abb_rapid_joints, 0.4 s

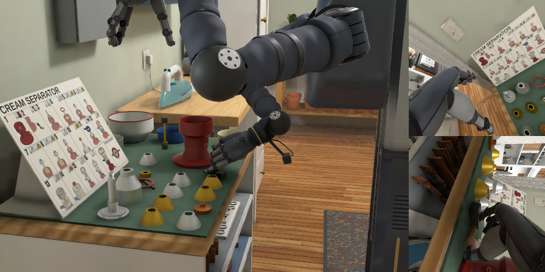R joints 66 24 -134 126 -21 -91 53, 385 -70 25, 71 -33 -63, 43 90 2, 46, tips 15 5 125, 15 89 126, 6 43 74, -10 40 66, -21 39 59. L joints 74 51 -29 119 68 -116 46, 486 273 420, 0 1 -100, -100 0 0, 96, tips 15 12 123, 21 -106 124, 4 -106 125, -13 -107 122, -28 -104 102. Torso joints 708. Base. Camera 156 1319 517, 18 -95 -27, -98 -19 0
T_ROB_R: MoveAbsJ [66.4,23.9,-133.9,126.4,-21.5,-91.0,53.4], vmax, fine, tool0;
T_ROB_R: g_MoveTo 46.1;
T_ROB_R: Set_thumb [14.9,4.9,124.7];
T_ROB_R: Set_index [14.9,88.8,125.7];
T_ROB_R: Set_middle [6.5,43.4,74.0];
T_ROB_R: Set_ring [-9.7,40.3,65.9];
T_ROB_R: Set_little [-21.1,38.7,59.4];
T_ROB_L: MoveAbsJ [74.1,50.9,-28.9,119.1,68.0,-116.4,45.6], vmax, fine, tool0;
T_ROB_L: g_MoveTo 96.0;
T_ROB_L: Set_thumb [15.0,12.0,123.1];
T_ROB_L: Set_index [21.1,-105.7,124.2];
T_ROB_L: Set_middle [4.0,-106.2,125.3];
T_ROB_L: Set_ring [-12.6,-106.9,121.5];
T_ROB_L: Set_little [-28.2,-104.4,102.2];
Set_torso [708.3];
Set_base [0.0,0.0,0.0];

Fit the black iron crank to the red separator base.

T_ROB_R: MoveAbsJ [65.1,24.4,-133.3,125.7,-22.5,-90.3,52.9], vmax, fine, tool0;
T_ROB_R: g_MoveTo 44.2;
T_ROB_R: Set_thumb [14.9,6.9,124.7];
T_ROB_R: Set_index [14.9,85.8,125.7];
T_ROB_R: Set_middle [6.5,43.5,73.8];
T_ROB_R: Set_ring [-9.7,40.4,66.0];
T_ROB_R: Set_little [-20.8,38.6,59.3];
T_ROB_L: MoveAbsJ [74.3,50.8,-28.9,119.0,68.0,-116.5,45.6], vmax, fine, tool0;
